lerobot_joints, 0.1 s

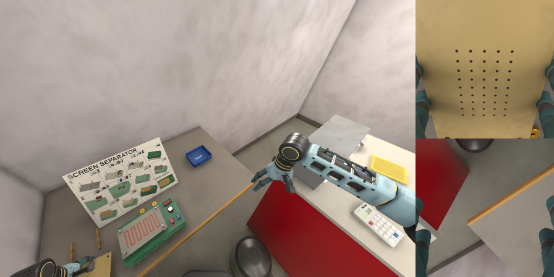R joints 47 61 -56 115 70 -94 -42, 418 -257 255, 0 0 -100, 0 100 0, 112, tips 19 -66 131, 19 66 131, -19 66 131, -19 -66 131. L joints -47 12 35 112 33 -76 -4, 146 455 46, 0 0 -100, -92 -39 0, 107, tips 18 61 131, 19 -62 131, -19 -63 131, -19 61 132. Torso joints 921. Base. Head 0 43. Camera 135 1 776, 73 0 -68, 0 -100 0
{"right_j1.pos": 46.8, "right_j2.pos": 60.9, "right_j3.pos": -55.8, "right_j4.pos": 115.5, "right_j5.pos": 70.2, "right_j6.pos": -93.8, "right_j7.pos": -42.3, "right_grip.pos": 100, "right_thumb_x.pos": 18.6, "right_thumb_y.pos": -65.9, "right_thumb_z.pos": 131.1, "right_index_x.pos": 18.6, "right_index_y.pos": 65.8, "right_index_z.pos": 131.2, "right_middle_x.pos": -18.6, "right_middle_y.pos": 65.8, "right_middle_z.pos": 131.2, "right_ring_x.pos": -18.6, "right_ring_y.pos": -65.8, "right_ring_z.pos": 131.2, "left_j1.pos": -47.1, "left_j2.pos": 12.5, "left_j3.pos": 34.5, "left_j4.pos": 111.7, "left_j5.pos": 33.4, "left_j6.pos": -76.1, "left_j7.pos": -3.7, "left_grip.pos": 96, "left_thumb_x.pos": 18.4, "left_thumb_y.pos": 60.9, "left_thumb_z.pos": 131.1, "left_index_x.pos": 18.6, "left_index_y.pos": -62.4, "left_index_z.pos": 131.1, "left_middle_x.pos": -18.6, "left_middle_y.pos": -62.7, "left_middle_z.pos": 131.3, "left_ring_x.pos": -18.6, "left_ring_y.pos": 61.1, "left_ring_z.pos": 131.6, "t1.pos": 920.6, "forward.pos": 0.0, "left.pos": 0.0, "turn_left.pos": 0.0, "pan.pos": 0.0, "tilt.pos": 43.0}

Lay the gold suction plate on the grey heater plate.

{"right_j1.pos": 46.7, "right_j2.pos": 60.9, "right_j3.pos": -55.8, "right_j4.pos": 115.5, "right_j5.pos": 70.2, "right_j6.pos": -93.8, "right_j7.pos": -42.4, "right_grip.pos": 100, "right_thumb_x.pos": 18.6, "right_thumb_y.pos": -65.8, "right_thumb_z.pos": 131.2, "right_index_x.pos": 18.6, "right_index_y.pos": 65.7, "right_index_z.pos": 131.2, "right_middle_x.pos": -18.6, "right_middle_y.pos": 65.7, "right_middle_z.pos": 131.2, "right_ring_x.pos": -18.6, "right_ring_y.pos": -65.7, "right_ring_z.pos": 131.2, "left_j1.pos": -48.4, "left_j2.pos": 12.6, "left_j3.pos": 36.1, "left_j4.pos": 115.4, "left_j5.pos": 34.5, "left_j6.pos": -78.8, "left_j7.pos": -2.9, "left_grip.pos": 82, "left_thumb_x.pos": 18.4, "left_thumb_y.pos": 27.4, "left_thumb_z.pos": 133.7, "left_index_x.pos": 18.6, "left_index_y.pos": -10.3, "left_index_z.pos": 130.5, "left_middle_x.pos": -18.6, "left_middle_y.pos": -11.5, "left_middle_z.pos": 131.6, "left_ring_x.pos": -18.6, "left_ring_y.pos": 12.1, "left_ring_z.pos": 131.7, "t1.pos": 920.7, "forward.pos": 0.0, "left.pos": -0.2, "turn_left.pos": 0.0, "pan.pos": 0.0, "tilt.pos": 43.0}
